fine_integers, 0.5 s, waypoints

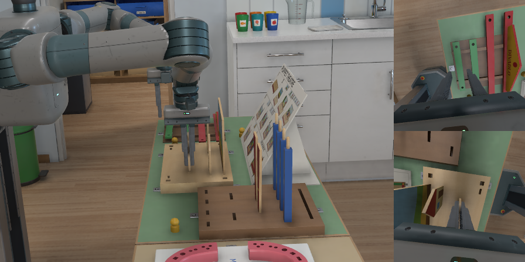R 481 -23 35, 0 0 -100, -100 1 0, 5. L 408 412 55, 0 0 -100, 100 0 0, 46. Base. Camera 501 -1658 660, 0 95 -31, 100 -2 -4
48142,-2311,3515,-22146,22264,-4,479,40817,41159,5452,-22245,-22181,-26,4614,0,0,0

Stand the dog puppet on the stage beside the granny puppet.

48158,-2303,3078,-22158,22268,10,1979,40832,41160,5443,-22244,-22179,-23,4614,-5,-10,3
